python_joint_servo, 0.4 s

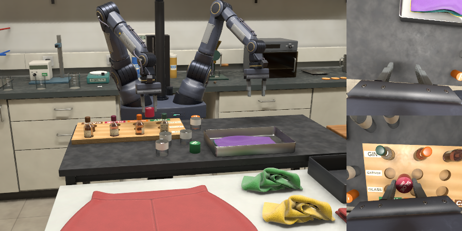R joints -20 22 5 119 -34 43 42, 388 -98 111, 14 2 -99, 11 -99 0, 42. L joints -22 3 -55 111 -11 49 -29, 355 422 156, 17 0 -99, -1 -100 0, 59. Torso joints 534. Base. Camera 2005 -222 550, -95 14 -28, 15 99 -1
right.servo_j([-0.344, 0.392, 0.083, 2.084, -0.589, 0.758, 0.734])
right.gripper.move(0.042)
left.servo_j([-0.376, 0.054, -0.953, 1.932, -0.197, 0.851, -0.509])
left.gripper.move(0.059)
torso.move(0.534)
base.move(0.000, 0.000, 0.000)

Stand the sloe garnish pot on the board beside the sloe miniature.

right.servo_j([-0.137, 0.287, -0.006, 2.142, -0.582, 0.697, 0.530])
right.gripper.move(0.040)
left.servo_j([-0.376, 0.054, -0.953, 1.932, -0.198, 0.850, -0.507])
